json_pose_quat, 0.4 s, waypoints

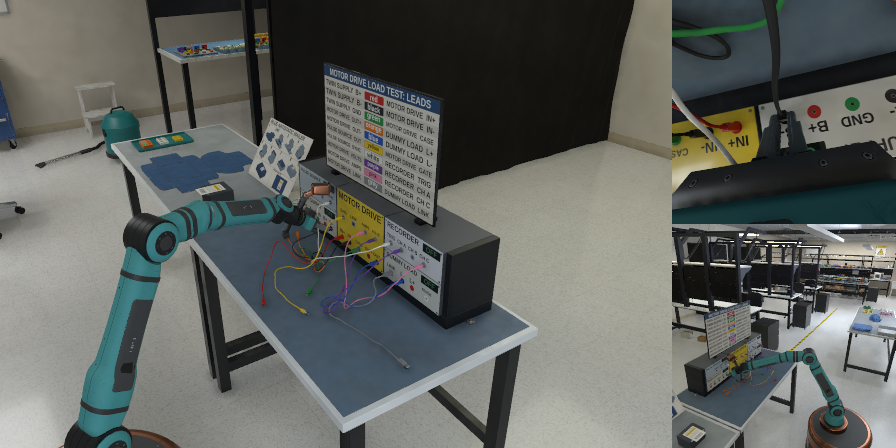R 1037 203 81, 81 -11 -57, 14 99 0, 11. Camera -125 -1305 1070, 56 69 -46, 77 -64 -2
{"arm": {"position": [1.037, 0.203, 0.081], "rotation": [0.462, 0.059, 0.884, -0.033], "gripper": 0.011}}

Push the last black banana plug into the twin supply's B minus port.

{"arm": {"position": [1.049, 0.201, 0.079], "rotation": [0.464, 0.056, 0.884, -0.031], "gripper": 0.000}}
